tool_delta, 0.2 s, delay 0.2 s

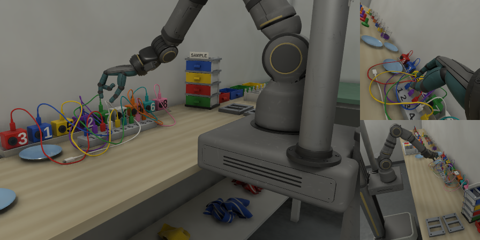R -211 177 900, -36 92 -15, -93 -35 10, 9, tips 13 24 105, 13 55 105, 6 37 62. Base. Camera 326, 0 26 96, 100 0 0

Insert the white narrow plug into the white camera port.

R468429515505534554501t500500500i500500500m499500500
